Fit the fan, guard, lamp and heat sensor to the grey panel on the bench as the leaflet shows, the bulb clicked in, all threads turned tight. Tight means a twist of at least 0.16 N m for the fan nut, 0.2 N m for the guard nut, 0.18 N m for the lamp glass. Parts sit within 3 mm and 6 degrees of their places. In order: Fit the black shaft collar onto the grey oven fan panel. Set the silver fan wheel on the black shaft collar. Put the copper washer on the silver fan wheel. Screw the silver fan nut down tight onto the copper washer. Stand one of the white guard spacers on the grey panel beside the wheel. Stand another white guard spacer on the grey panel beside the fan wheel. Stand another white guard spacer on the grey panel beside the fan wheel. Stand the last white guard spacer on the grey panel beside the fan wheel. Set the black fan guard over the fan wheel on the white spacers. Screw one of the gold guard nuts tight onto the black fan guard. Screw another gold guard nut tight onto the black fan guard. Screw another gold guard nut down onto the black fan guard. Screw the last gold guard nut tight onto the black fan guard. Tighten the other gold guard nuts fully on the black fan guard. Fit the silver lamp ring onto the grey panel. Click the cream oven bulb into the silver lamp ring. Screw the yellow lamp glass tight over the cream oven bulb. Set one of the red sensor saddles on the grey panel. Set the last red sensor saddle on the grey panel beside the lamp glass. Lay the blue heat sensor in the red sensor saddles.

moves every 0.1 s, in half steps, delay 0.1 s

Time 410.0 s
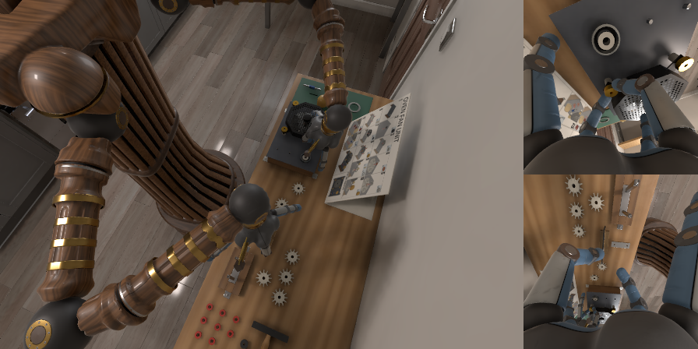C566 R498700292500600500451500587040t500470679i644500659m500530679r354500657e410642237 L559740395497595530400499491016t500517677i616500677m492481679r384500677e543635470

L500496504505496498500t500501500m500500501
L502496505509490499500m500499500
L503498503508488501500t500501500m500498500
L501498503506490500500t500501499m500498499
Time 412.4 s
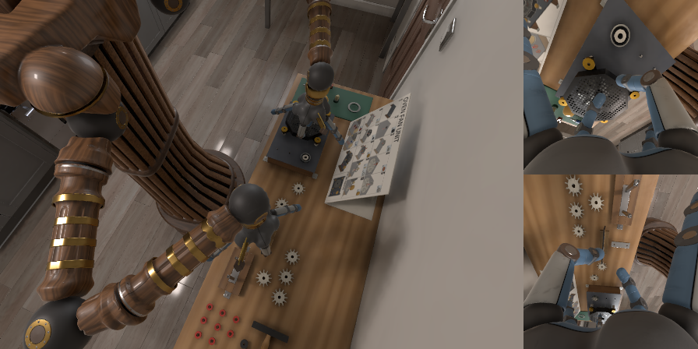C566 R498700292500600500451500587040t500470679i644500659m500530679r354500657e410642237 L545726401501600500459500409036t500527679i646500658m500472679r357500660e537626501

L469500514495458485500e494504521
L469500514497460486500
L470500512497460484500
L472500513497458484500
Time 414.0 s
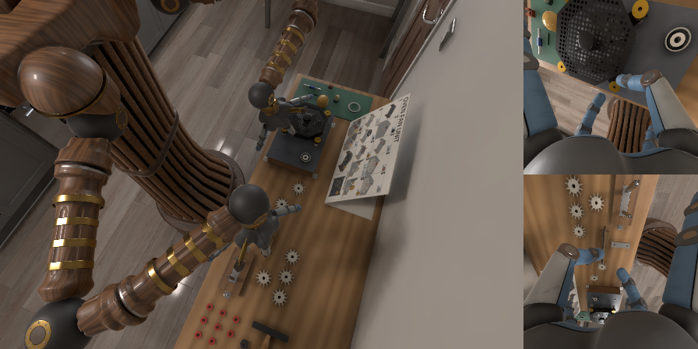C566 R498700292500600500451500587040t500470679i644500659m500530679r354500657e410642237 L526732409532591525562500421036t500527679i646500658m500472679r357500660e542635482

hold
L497498501500500500500
hold
L497508501
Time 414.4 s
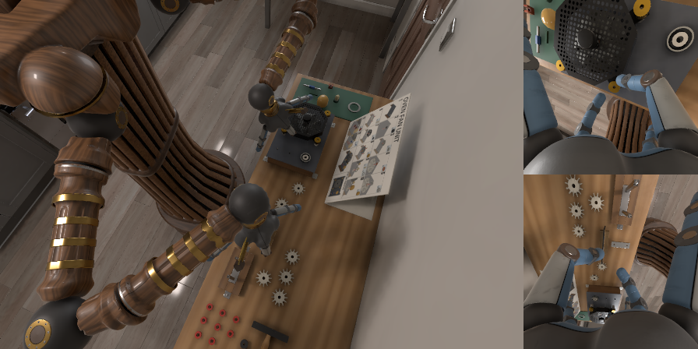C566 R498700292500600500451500587040t500470679i644500659m500530679r354500657e410642237 L526733409532591525562500422036t500527679i646500658m500472679r357500660e542635482

L499522504
L499526504
L497522501500500500500
L497516501
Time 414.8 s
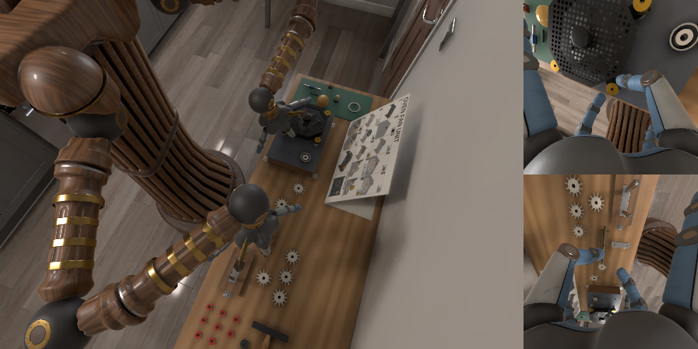C566 R498700292500600500451500587040t500470679i644500659m500530679r354500657e410642237 L526738409532591525562500422036t500527679i646500658m500472679r357500660e542638481

L499510502
L499504502
hold
Lr497500498
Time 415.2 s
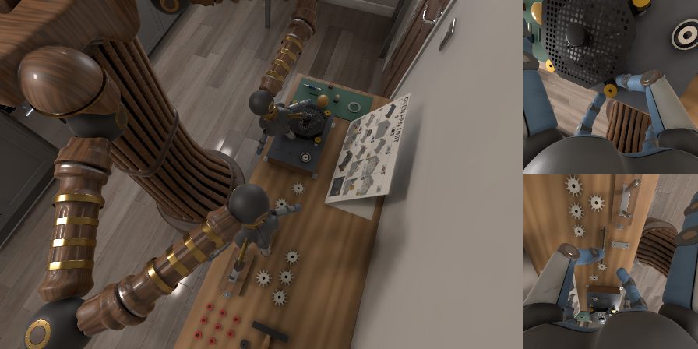C566 R498700292500600500451500587040t500470679i644500659m500530679r354500657e410642237 L526739409532591526562500422036t500527679i646500658m500472679r357500660e542639481

Lt500495500m500505500
hold
Lt500495500m500505500
Lt500495500m500505500
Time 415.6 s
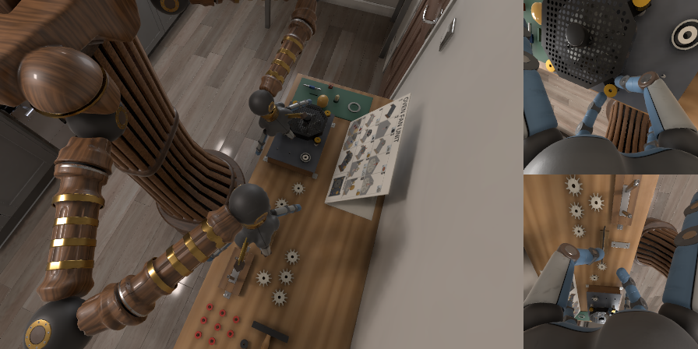C566 R498700292500600500451500587040t500470679i644500659m500530679r354500657e410642237 L526739409532591525562500422027t500523679i646500658m500476679r354500658e542639481

Lt500495500m500505500
Lt500495500m500505500
Lt500495497i499500501m500508496r501500501
Lt500486491i495500505m500522487r506500505
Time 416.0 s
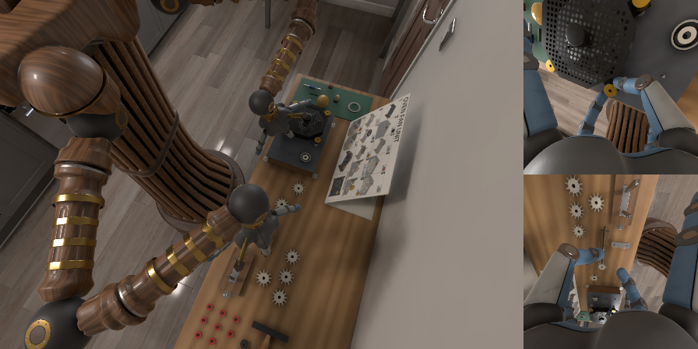C566 R498700292500600500451500587040t500470679i644500659m500530679r354500657e410642237 L526739409532591525562500422022t500520680i646500658m500479680r354500657e542639481

Lt500477484i492500506m500533476r508500506
Lt500475484i492500506m500535475r508500506
L497498503500506500500i492500506r508500506
L496498505500518500500i492500506r508500506
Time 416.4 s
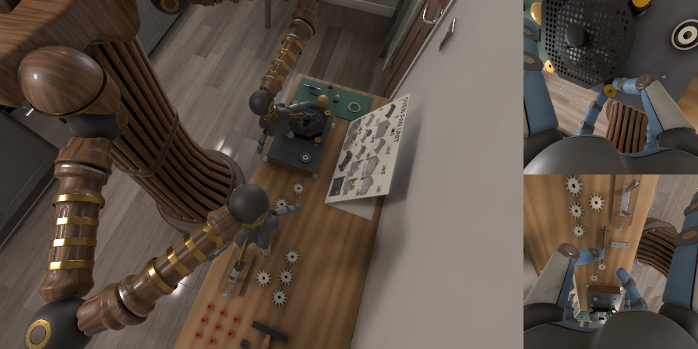C566 R498700292500600500451500587040t500470679i644500659m500530679r354500657e410642237 L526739409532591525561500420018t500518678i637500665m501481678r363500664e542639481

L498498506500524500500i492500505r508500505
L498498506500526500500i492500505r508500505
L496498505500526500500i492500505r508500505
L497498503500528500500i492500505m503533477r508500505
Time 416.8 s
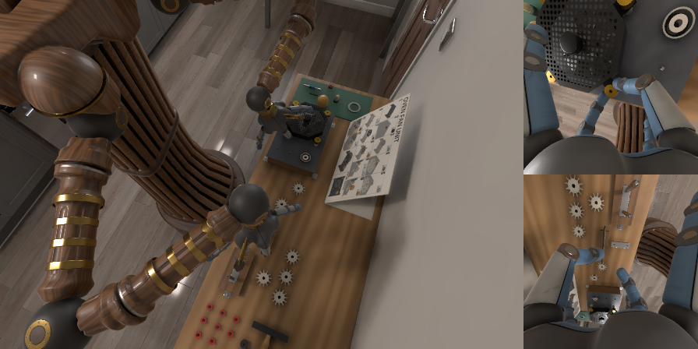C566 R498700292500600500451500587040t500470679i644500659m500530679r354500657e410642237 L526739409537591518544500410017t500519678i628500671m497482677r373500671e542635483

L497498503500528500500i491500505r508500504
L497498503500526500500i493500504m506532478r509500504
L497498503498526499500
L497498503498528499500i496500502m508532478r504500502
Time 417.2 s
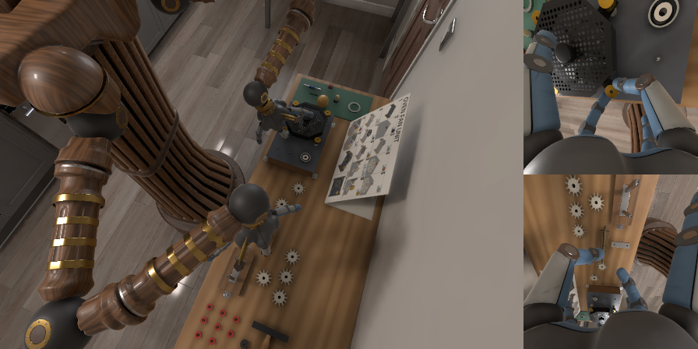C566 R498700292500600500451500587040t500470679i644500659m500530679r354500657e410642237 L526739409540591511525500403017t500519678i619500676m494482677r382500676e542631486

L497498503500528500500
L497498503499528502500t499475484m511531479
L497498503499520502500
L497498503498510499500t499475484i499500500m513530480
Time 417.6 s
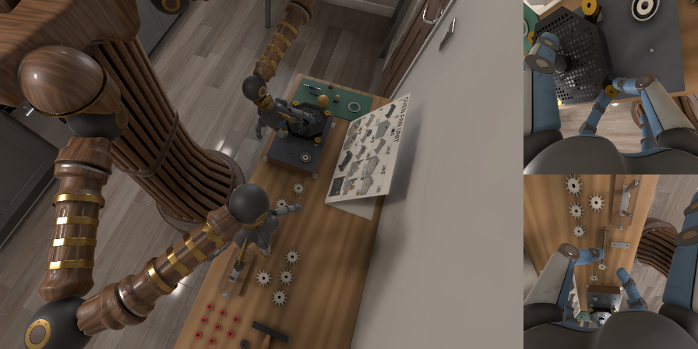C566 R498700292500600500451500587040t500470679i644500659m500530679r354500657e410642237 L526739409541591504508501400016t500519678i617500677m492483676r384500676e541628488

Lt499475484m514530480
L497500501t499475484
Lt498476484m512530480
L497498501500496500500t499488493m507515492
L497498501500490500500t500501500m500501500
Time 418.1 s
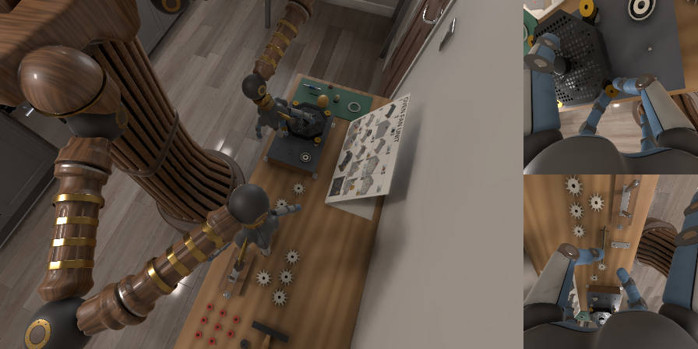C566 R498700292500600500451500587040t500470679i644500659m500530679r354500657e410642237 L526739409541591503506500400016t500519678i615500677m493483676r384500676e541628489

L497500501500486500500m500499500
L497500501500484500500t500501500m500498500
L497500501500488500500t500501499m500498499
Lt500502499m500498499
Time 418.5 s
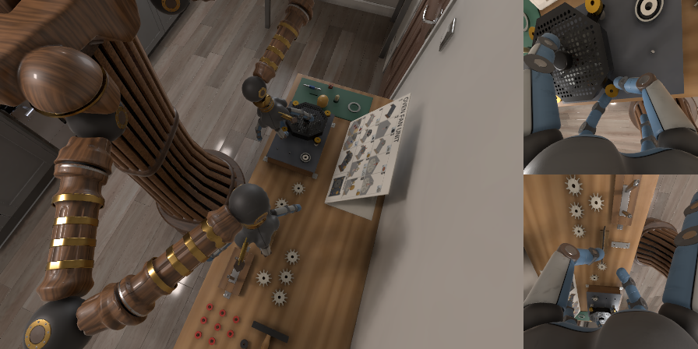C566 R498700292500600500451500587040t500470679i644500659m500530679r354500657e410642237 L526739409540591507517500401021t500521679i616500677m493480677r384500676e541630487

Lt500502500
L499498502m500499500
Lt500502500i510500495m502498501r490500495
Li519500489m505497502r484500491
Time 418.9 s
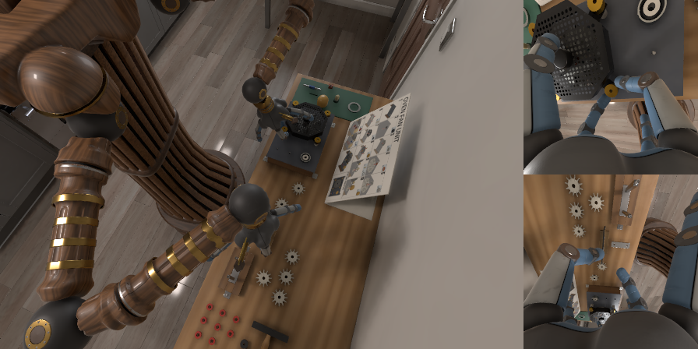C566 R498700292500600500451500587040t500470679i644500659m500530679r354500657e410642237 L526739409540591508518501402025t500524679i617500676m493479676r383500676e541630487

Lt500501500i520500488m506497502r483500490
L499500502i519500487m505497502r484500490
Li514500490r488500492
L499500502r490500493
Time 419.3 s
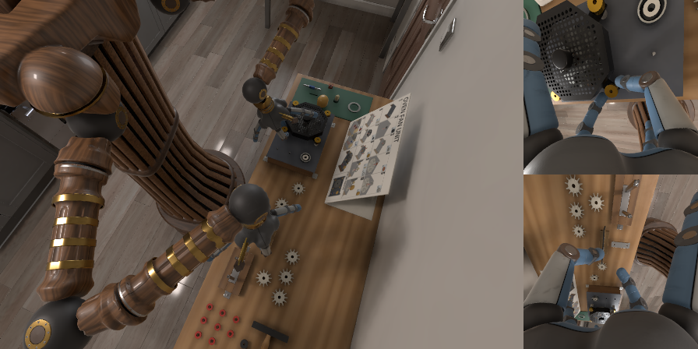C566 R498700292500600500451500587040t500470679i644500659m500530679r354500657e410642237 L526739409540591508518501402030t500525679i641500662m499476678r362500664e541630487

Li505500496r492500494
hold
L499494504t500503500i501500499m500497500
L499472504
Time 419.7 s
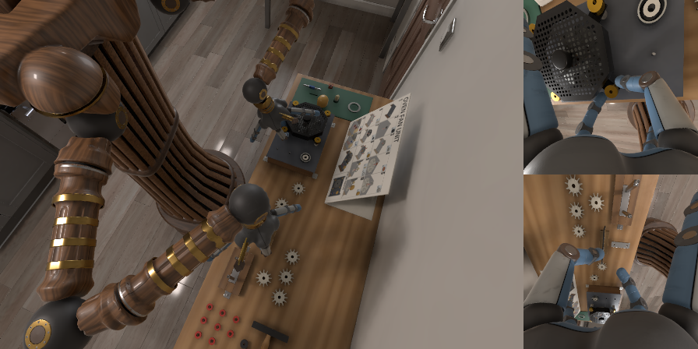C566 R498700292500600500451500587040t500470679i644500659m500530679r354500657e410642237 L526739409540591508518501402031t500525679i645500658m500475679r354500658e541630487

L505448504499498502500
L522434510497490514500
L542434520493484525500
L563452530491480531500
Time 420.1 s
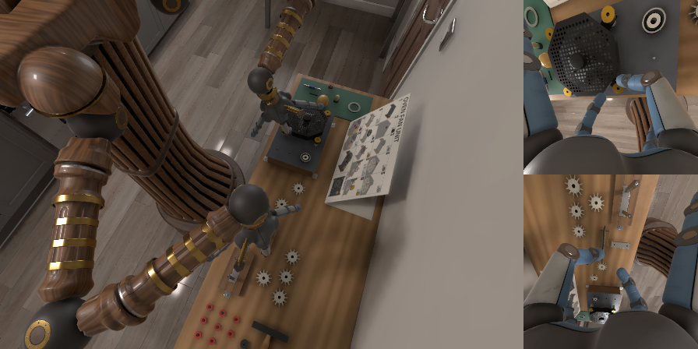C566 R498700292500600500451500587040t500470679i644500659m500530679r354500657e410642237 L531726411531595508524500403036t500528679i646500658m500473679r354500658e538620497

L578474538490478533500
L586490538487476534500
L589496537486476533500
L586498538484478530500
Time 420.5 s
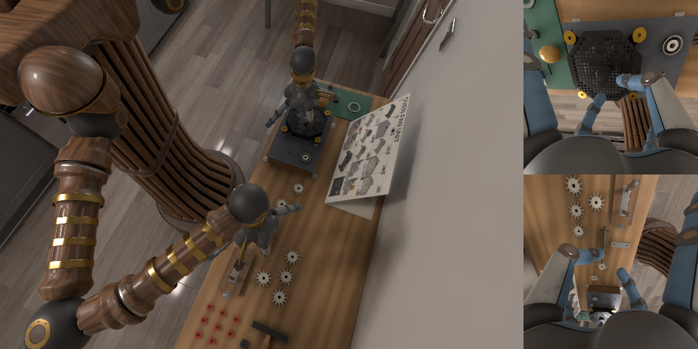C566 R498700293500600500451500587040t500470679i644500659m500530679r354500657e410642237 L548723418505600502540500408036t500528679i646500658m500472679r354500658e531621515

L585500540485478529500
L585500540483478528500
L581504541481478527500
L568518534483480523500
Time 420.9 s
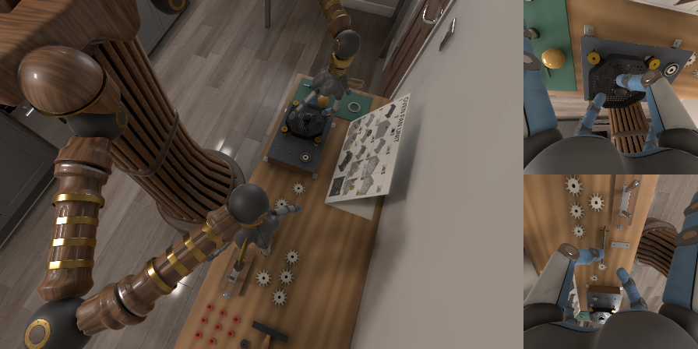C566 R498700292500600500451500587040t500470679i644500659m500530679r354500657e410642237 L566723426483598488555500416036t500528679i646500658m500472679r354500658e528630523

L552534526487484519500
L528542517491488512500
L510540508495494507500
L501524503497498501500
